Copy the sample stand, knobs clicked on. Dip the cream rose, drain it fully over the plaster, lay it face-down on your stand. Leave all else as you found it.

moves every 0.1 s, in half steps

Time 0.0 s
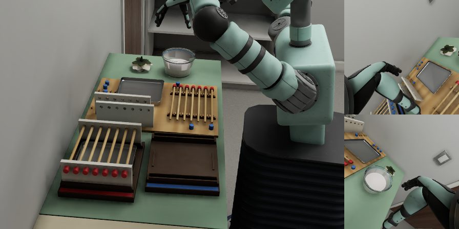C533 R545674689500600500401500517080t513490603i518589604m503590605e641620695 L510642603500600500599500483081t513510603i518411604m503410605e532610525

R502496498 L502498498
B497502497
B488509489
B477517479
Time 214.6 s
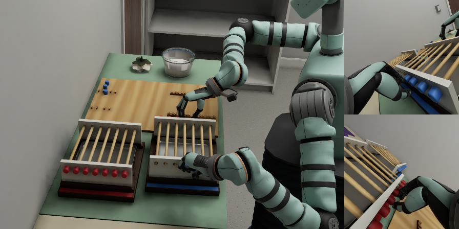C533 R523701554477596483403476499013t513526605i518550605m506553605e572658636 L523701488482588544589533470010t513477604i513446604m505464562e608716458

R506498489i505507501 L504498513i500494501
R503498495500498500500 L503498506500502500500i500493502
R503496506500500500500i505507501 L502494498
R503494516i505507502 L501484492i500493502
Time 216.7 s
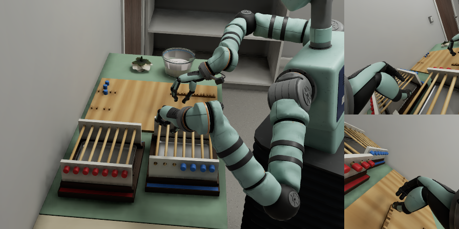C533 R517701586475596486404477513014t513526605i520553606m506553605e579658658 L505680514489589545584533456014t513479604i513441606m505464562e578699462

B506496486
hold
hold
hold
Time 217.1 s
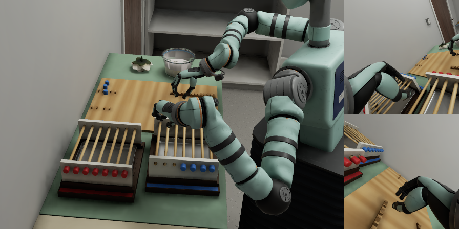C533 R519700589474596487404476515014t513526605i520553606m506553605e581658661 L504679516490588546583534455014t513479604i513441606m505464562e576699465

hold
hold
hold
hold
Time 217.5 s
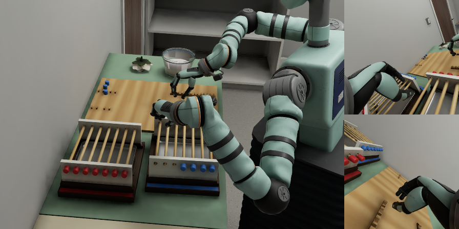C533 R518701590474596487404476516014t513526605i520553606m506553605e581658661 L503680517490588546583533454014t513479604i513441606m505464562e575699465

hold
hold
L492496522498498498500
L482498544496494499500
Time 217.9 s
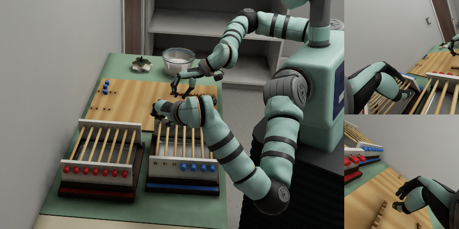C533 R518700589474596487404476516014t513526605i520553606m506553605e581658661 L503679519490589545583532455014t513479604i513441606m505464562e574698465

L471500562493492497500
L463500578489490496500e432464504
L459502587489488496500e421456510
L458506591491488496500e417446515
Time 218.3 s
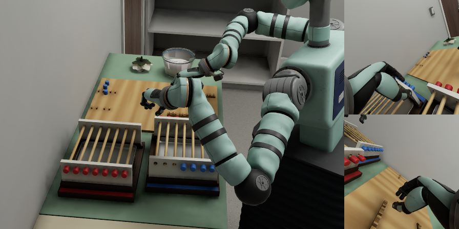C533 R518700590474596487404476516014t513526605i520553606m506553605e581658661 L494681535490592538587526459014t513479604i513441606m505464562e560691466

L458510591489488496500e416436521
L456512591489488496500e414426530
L458514591491488496500e416420540
L458518591491486496500e418420551
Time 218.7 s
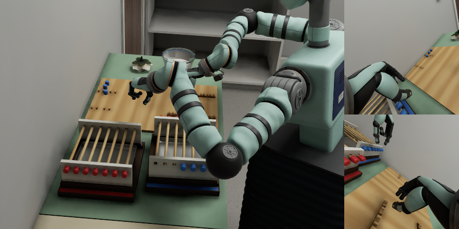C533 R518701590474596487404476516014t513526605i520553606m506553605e581658661 L484685555492595529592519465014t513479604i513441606m505464562e541674472

L457518587491486496500e419442568
L454518583491488497500e420492586
L455520587491488497500e421534604
L458520591489488496500e430544616
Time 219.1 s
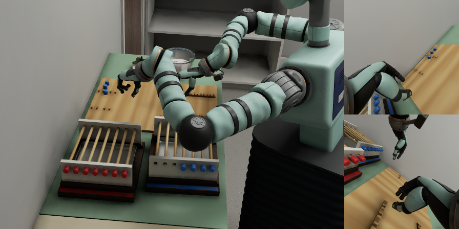C533 R518700589474596487404476516014t513526605i520553606m506553605e581658661 L473690574493598521596513473014t513479604i513441606m505464562e524669490

L458522593489488496500
L458522593491488496500
L460526593489490496500
L459530591489490498500
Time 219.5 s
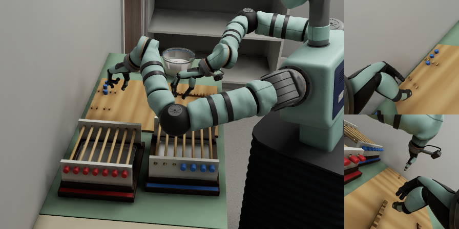C533 R518701590474596487404476516014t513526605i520553606m506553605e581658661 L463696593496599512598506481014t513479604i513441606m505464562e513676516

L459534589489488498500
L461534586491488497500
L464536582491490497500
L469534575491492497500
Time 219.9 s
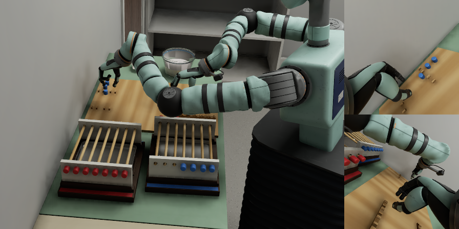C533 R518701590474596487404476516014t513526605i520553606m506553605e581658661 L453705612499600504599501489014t513479604i513441606m505464562e512677542

L478526557494494499500
L487516539496496499500
L496506521
L501500506
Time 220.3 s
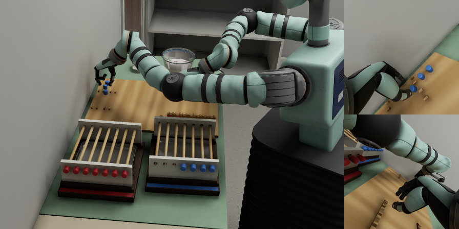C533 R518700590474596487404476516014t513526605i520553606m506553605e581658661 L449709621501600500600499493014t513479604i513441606m505464562e514674557

L504498499500500502500
hold
hold
L504496501
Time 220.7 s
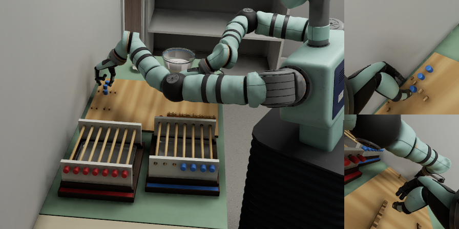C533 R518700590474596487404476516014t513526605i520553606m506553605e581658661 L449710621500600500600500493014t513479604i513441606m505464562e514674557

hold
L504504499
L506520499
L506528499
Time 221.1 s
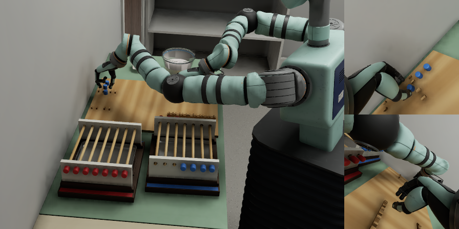C533 R518700590474596487404476516014t513526605i520553606m506553605e581658661 L449713621500600500600500493014t513479604i513441606m505464562e515675557

L504528499
L504520499
hold
hold
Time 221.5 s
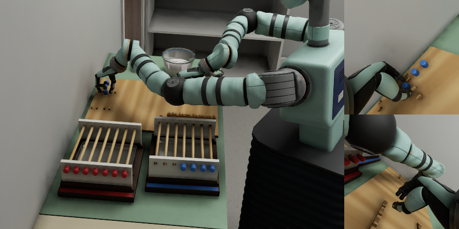C533 R518700590474596487404476516014t513526605i520553606m506553605e581658661 L449717621500600500600500493014t513479604i513441606m505464562e515678557

Lt500498500i500503500
Lt500495500i500506500
hold
Lt500496500i500506500
Lt500496500i500506500
